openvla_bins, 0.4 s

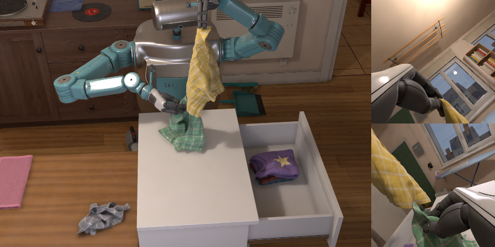R -8 -66 1953, 95 20 23, 5 65 -76, 0, tips 15 38 125, 21 51 126, 5 49 127. L 54 -326 1695, -10 94 -33, 8 34 94, 0, tips 14 -40 125, 22 -50 126, 6 -49 125. Base. Camera 1600, -2 -76 -65

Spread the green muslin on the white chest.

127 133 133 128 128 128 0 128 128 128 128 128 128 128 128 128 128 128 128 128 128 128 0 128 128 128 128 128 128 128 128 128 128 128 128
